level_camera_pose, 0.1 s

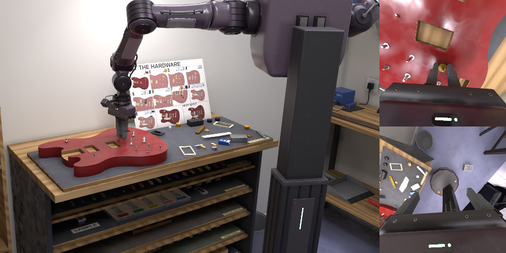R 509 275 1914, -1 100 0, 94 1 -33, 110. L -233 637 1731, 1 100 0, -75 0 66, 20. Base. Camera 714, 2 32 95, 100 -5 0
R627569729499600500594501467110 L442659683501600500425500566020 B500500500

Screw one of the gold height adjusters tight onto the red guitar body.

L442660683501600500463501593000
